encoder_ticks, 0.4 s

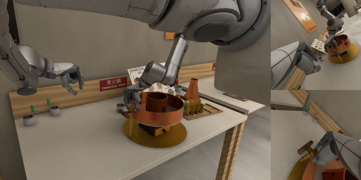R joints 90 17 -122 106 27 -57 126, 545 101 173, 0 0 -100, 95 31 0, 11, tips 15 32 134, 16 70 135, 7 47 77, -11 43 69. L joints 57 91 -96 102 10 37 54, 548 360 319, 18 -38 -91, -38 82 -42, 8, tips 16 -33 134, 17 -67 136, 7 -47 80, -11 -43 71. Torso joints 868. Base. Camera -161 586 577, 76 -55 -34, -57 -82 3
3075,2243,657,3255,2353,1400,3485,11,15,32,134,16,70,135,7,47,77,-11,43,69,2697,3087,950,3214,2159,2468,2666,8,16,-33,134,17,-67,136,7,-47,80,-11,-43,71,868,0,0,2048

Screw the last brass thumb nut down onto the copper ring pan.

3067,2222,684,3253,2419,1318,3535,0,18,66,120,22,37,120,7,48,73,-11,43,64,2697,3087,951,3214,2160,2468,2665,8,16,-33,134,16,-67,136,7,-47,80,-11,-44,71,868,0,0,2048
